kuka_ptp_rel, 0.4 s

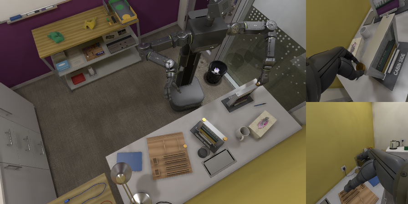R joints 90 85 -72 119 37 -60 118, 561 -402 1296, 80 28 -53, 47 -84 27, 81, tips 13 -10 103, 18 89 104, 3 90 105, -11 90 102, -24 88 86. L joints 41 87 -57 111 72 -41 15, 465 389 988, -2 1 -100, -97 25 2, 10, tips 13 -23 104, 13 -55 105, 6 -37 56, -8 -33 51, -18 -33 46. Torso joints 802. Base. Camera 1046 -633 2291, -43 8 -90, 22 98 -2

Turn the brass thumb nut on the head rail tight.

R: PTP_REL {A1 -0.03, A2 0.13, A3 -0.02, A4 0.12, A5 -0.04, A6 0.05, A7 0.08}
L: PTP_REL {A1 2.81, A2 -6.58, A3 2.14, A4 -13.80, A5 26.65, A6 -16.18, A7 -50.75}
L: GRIP(0.0)
L: SET_thumb({thumb_x -0.8, thumb_y 10.5, thumb_z 3.1})
L: SET_index({index_x -1.8, index_y -9.7, index_z 3.3})
L: SET_middle({middle_x 0.0, middle_y 0.0, middle_z -1.6})
L: SET_ring({ring_x 0.1, ring_y -0.8, ring_z -2.3})
L: SET_little({little_x -0.3, little_y -1.1, little_z -0.6})
